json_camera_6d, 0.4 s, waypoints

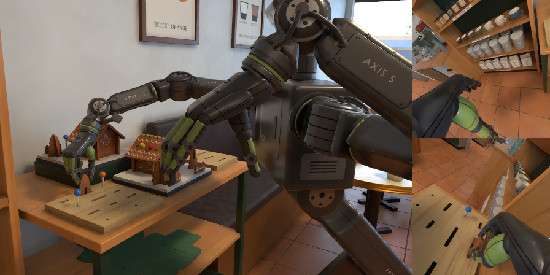R -368 123 1066, 10 98 15, -54 18 -82, 15, tips 15 25 124, 15 66 126, 7 44 74, -10 40 66, -21 39 59. L 10 45 488, -2 97 22, 99 -1 13, 96, tips 15 12 123, 21 -106 124, 4 -106 125, -13 -107 122, -28 -104 102. Base. Camera 1236, 2 -97 -22
{"right": {"position": [-0.368, 0.123, 1.066], "rotation": [0.836, 0.001, -0.549, -0.540, 0.181, -0.822], "gripper": 0.015, "thumb": [0.015, 0.025, 0.124], "index": [0.015, 0.066, 0.126], "middle": [0.007, 0.044, 0.074], "ring": [-0.010, 0.040, 0.066], "little": [-0.021, 0.039, 0.059]}, "left": {"position": [0.010, 0.045, 0.488], "rotation": [-0.133, -0.224, 0.965, 0.991, -0.008, 0.135], "gripper": 0.096, "thumb": [0.015, 0.012, 0.123], "index": [0.021, -0.106, 0.124], "middle": [0.004, -0.106, 0.125], "ring": [-0.013, -0.107, 0.122], "little": [-0.028, -0.104, 0.102]}, "base": [0.000, 0.000, 0.000]}

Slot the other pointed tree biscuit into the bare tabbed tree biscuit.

{"right": {"position": [-0.367, 0.118, 1.065], "rotation": [0.836, 0.001, -0.549, -0.540, 0.182, -0.822], "gripper": 0.000, "thumb": [0.015, 0.033, 0.122], "index": [0.016, 0.058, 0.123], "middle": [0.007, 0.044, 0.069], "ring": [-0.010, 0.040, 0.061], "little": [-0.020, 0.040, 0.055]}, "left": {"position": [0.010, 0.045, 0.488], "rotation": [-0.133, -0.223, 0.966, 0.991, -0.008, 0.135], "gripper": 0.096, "thumb": [0.015, 0.012, 0.123], "index": [0.021, -0.106, 0.124], "middle": [0.004, -0.106, 0.125], "ring": [-0.013, -0.107, 0.122], "little": [-0.028, -0.104, 0.102]}, "base": [0.000, 0.000, 0.000]}
